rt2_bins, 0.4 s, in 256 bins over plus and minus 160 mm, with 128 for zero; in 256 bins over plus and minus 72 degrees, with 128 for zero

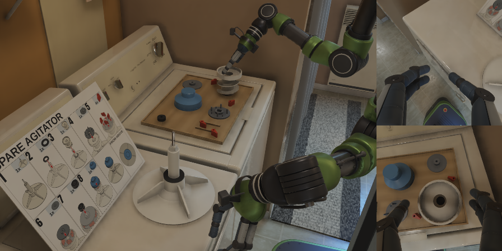R 526 -356 142, 49 -9 -87, -17 -99 0, 117, tips 0 -68 145, 12 67 147, -12 66 147. L 400 519 138, 39 31 -87, 62 -79 0, 36, tips 0 27 146, 12 -26 147, -12 -26 147. Base. Camera 341 1038 776, 21 -80 -56, -97 -26 1

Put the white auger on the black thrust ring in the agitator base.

0 129 128 107 128 128 128 18 128 128 128 128 128 128 128 128 128 128 128 128 128 128 128 182 128 128 128 128 128 128 128 128 128 128 128 128
